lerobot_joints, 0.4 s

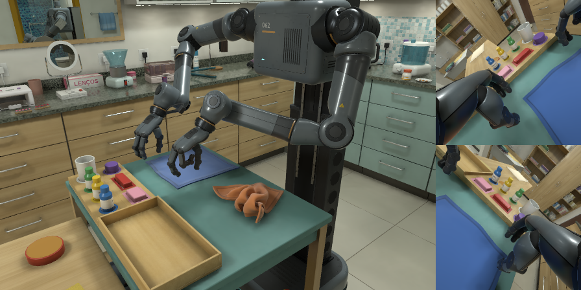R joints 23 80 -66 117 14 -36 75, 493 -277 52, 0 0 -100, 99 14 0, 51, tips 17 13 124, 27 80 125, 6 80 125, -13 41 67. L joints 19 15 -56 104 -5 -79 56, 489 -38 78, -1 -1 -100, -99 16 0, 50, tips 17 -14 124, 27 -80 125, 6 -80 124, -13 -40 67. Torso joints 729. Base. Camera 969 755 544, -56 -73 -39, -79 61 -2
{"right_j1.pos": 22.8, "right_j2.pos": 79.7, "right_j3.pos": -66.4, "right_j4.pos": 117.4, "right_j5.pos": 13.6, "right_j6.pos": -36.2, "right_j7.pos": 74.6, "right_grip.pos": 53, "right_thumb_x.pos": 16.7, "right_thumb_y.pos": 13.0, "right_thumb_z.pos": 123.7, "right_index_x.pos": 26.6, "right_index_y.pos": 80.4, "right_index_z.pos": 125.0, "right_middle_x.pos": 5.6, "right_middle_y.pos": 80.5, "right_middle_z.pos": 125.1, "right_ring_x.pos": -13.1, "right_ring_y.pos": 40.6, "right_ring_z.pos": 66.5, "left_j1.pos": 18.9, "left_j2.pos": 15.4, "left_j3.pos": -55.9, "left_j4.pos": 104.3, "left_j5.pos": -5.4, "left_j6.pos": -78.6, "left_j7.pos": 55.6, "left_grip.pos": 52, "left_thumb_x.pos": 17.1, "left_thumb_y.pos": -13.7, "left_thumb_z.pos": 123.6, "left_index_x.pos": 26.6, "left_index_y.pos": -79.9, "left_index_z.pos": 124.7, "left_middle_x.pos": 5.6, "left_middle_y.pos": -80.2, "left_middle_z.pos": 124.4, "left_ring_x.pos": -13.1, "left_ring_y.pos": -40.4, "left_ring_z.pos": 67.0, "t1.pos": 728.8, "forward.pos": 0.0, "left.pos": 0.0, "turn_left.pos": 0.0}

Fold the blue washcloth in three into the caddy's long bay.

{"right_j1.pos": 22.9, "right_j2.pos": 79.7, "right_j3.pos": -66.4, "right_j4.pos": 117.5, "right_j5.pos": 13.6, "right_j6.pos": -36.3, "right_j7.pos": 74.6, "right_grip.pos": 53, "right_thumb_x.pos": 16.7, "right_thumb_y.pos": 12.6, "right_thumb_z.pos": 123.6, "right_index_x.pos": 26.3, "right_index_y.pos": 80.5, "right_index_z.pos": 125.0, "right_middle_x.pos": 5.6, "right_middle_y.pos": 80.6, "right_middle_z.pos": 125.0, "right_ring_x.pos": -13.2, "right_ring_y.pos": 40.6, "right_ring_z.pos": 66.6, "left_j1.pos": 28.1, "left_j2.pos": 12.0, "left_j3.pos": -65.1, "left_j4.pos": 93.4, "left_j5.pos": -2.7, "left_j6.pos": -74.4, "left_j7.pos": 64.9, "left_grip.pos": 52, "left_thumb_x.pos": 17.2, "left_thumb_y.pos": -13.5, "left_thumb_z.pos": 123.6, "left_index_x.pos": 26.5, "left_index_y.pos": -80.4, "left_index_z.pos": 124.6, "left_middle_x.pos": 5.6, "left_middle_y.pos": -80.7, "left_middle_z.pos": 124.4, "left_ring_x.pos": -13.2, "left_ring_y.pos": -39.7, "left_ring_z.pos": 66.6, "t1.pos": 728.6, "forward.pos": 0.0, "left.pos": 0.0, "turn_left.pos": 0.0}
